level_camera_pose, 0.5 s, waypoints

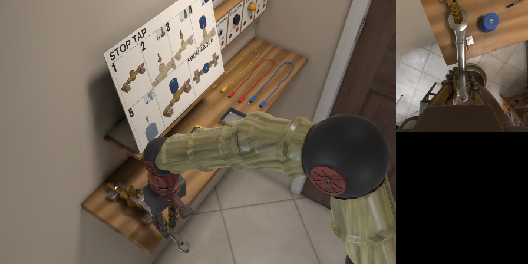R -53 957 548, 0 100 0, 77 0 64, 18. Camera 1040, 2 74 67, 100 -3 0
R487739387500600500577500564018

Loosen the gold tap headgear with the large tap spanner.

R484739389500600500576500565009
